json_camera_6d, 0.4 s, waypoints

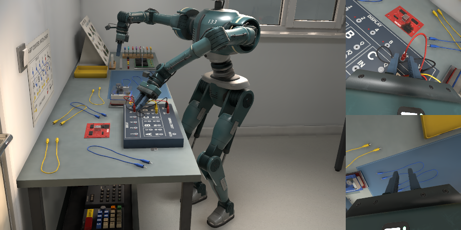R -316 -357 2118, -20 92 34, -5 -36 93, 26. L -165 -36 1642, -59 79 -18, -62 -30 72, 26. Base. Camera 628, 4 -93 -36
{"right": {"position": [-0.316, -0.357, 2.118], "rotation": [-0.978, -0.173, -0.121, -0.051, -0.361, 0.931], "gripper": 0.026}, "left": {"position": [-0.165, -0.036, 1.642], "rotation": [-0.520, -0.534, -0.666, -0.621, -0.299, 0.725], "gripper": 0.026}, "base": [0.000, 0.000, 0.000]}

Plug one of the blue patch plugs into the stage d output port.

{"right": {"position": [-0.313, -0.347, 2.113], "rotation": [-0.988, -0.153, 0.028, 0.080, -0.348, 0.934], "gripper": 0.026}, "left": {"position": [-0.145, -0.059, 1.646], "rotation": [-0.511, -0.543, -0.666, -0.621, -0.302, 0.723], "gripper": 0.026}, "base": [0.000, 0.000, 0.000]}
